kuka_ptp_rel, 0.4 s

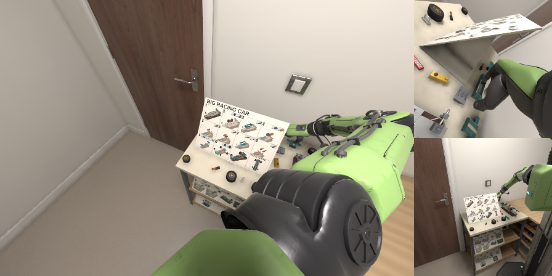R joints -52 78 51 45 48, 234 -687 116, 11 -23 -97, 89 45 -1, 36, tips 15 11 124, 15 82 126, 6 44 74, -10 40 66. Torso joints 814. Base. Head -38 52. Camera 109 -47 762, 48 -38 -79, -61 -79 0

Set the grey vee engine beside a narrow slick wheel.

PTP_REL {A1 -0.12, A2 0.23, A3 -0.12, A4 0.30, A5 0.24}
SET_torso({t1 -12.2})
